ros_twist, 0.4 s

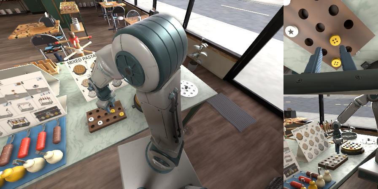R 371 211 87, 0 0 -100, 80 -60 0, 34. Camera -3 127 627, 61 -19 -77, -30 -95 0

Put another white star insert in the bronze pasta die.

twist: {linear: {x: -0.105, y: 0.173, z: -0.018}, angular: {x: 0.00, y: 0.00, z: 0.00}}
gripper: {position: 0.034}
